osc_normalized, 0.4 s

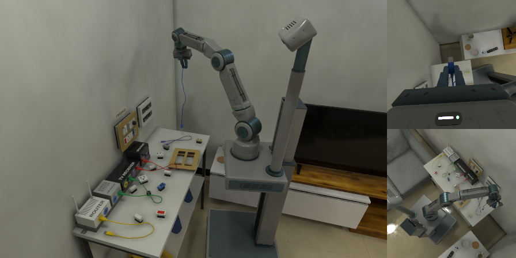R 453 -435 529, -10 -39 -92, -97 24 0, 14. Camera 262 1116 961, 7 -86 -51, -100 -9 1

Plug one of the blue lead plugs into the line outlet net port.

[0.011, 0.327, -0.011, -0.005, 0.000, 0.116, 1.00]
